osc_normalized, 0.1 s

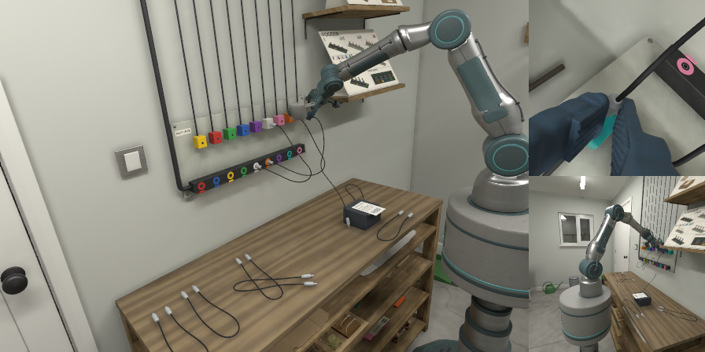R 731 57 454, 69 -34 -64, -4 87 -49, 9. Base. Camera -103 1182 716, 67 -66 -35, -72 -68 -9

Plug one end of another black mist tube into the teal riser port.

[0.037, -0.001, 0.000, 0.000, 0.000, 0.000, 1.00, 0.000, 0.000, 0.000]
